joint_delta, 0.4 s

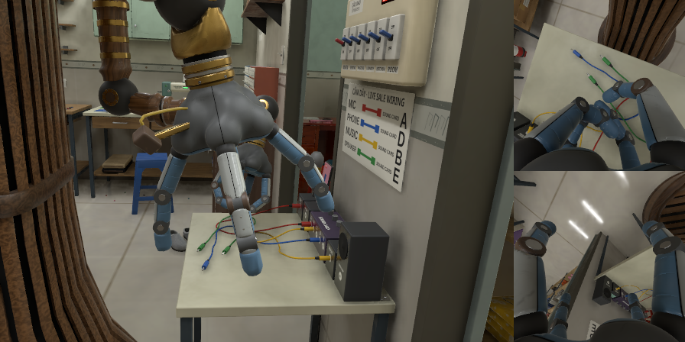R joints 107 76 -127 133 43 -63 -50, 398 -459 1048, 25 0 -97, 1 100 0, 195, tips 0 -110 179, 109 0 179, 0 109 179, -109 0 179. L joints 2 -4 -16 98 23 -104 -6, 414 30 873, -27 -35 -90, -90 42 11, 23, tips 0 21 163, -27 0 125, 0 -21 163, 0 0 156. Torso joints 612. Base. Camera 356 -945 1248, 11 96 -26, 99 -10 4

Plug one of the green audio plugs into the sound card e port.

Rt500500500i500500500m500500500r500500500 L495531501392520534409499t500500500i501500491m500500500r513500484 B500500500
